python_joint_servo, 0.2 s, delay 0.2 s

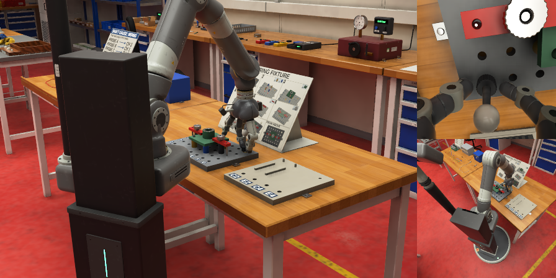R joints 8 29 -4 110 -10 48 -73, 563 -101 49, 0 0 -100, 68 74 0, 35, tips 0 -30 176, 30 124 157, 0 28 178, -30 125 157. Torso joints 732. Base. Camera -1105 -778 674, 85 42 -32, 44 -90 -3
arm.servo_j([0.142, 0.514, -0.066, 1.912, -0.172, 0.832, -1.280])
arm.gripper.move(0.035)
arm.move_thumb(0.000, -0.030, 0.176)
arm.move_index(0.030, 0.124, 0.157)
arm.move_middle(0.000, 0.028, 0.178)
arm.move_ring(-0.030, 0.125, 0.157)
torso.move(0.732)
base.move(0.000, 0.000, 0.000)

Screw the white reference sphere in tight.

arm.servo_j([0.138, 0.515, -0.070, 1.910, -0.170, 0.833, -1.271])
arm.gripper.move(0.030)
arm.move_thumb(0.000, -0.026, 0.176)
arm.move_middle(0.000, 0.024, 0.178)
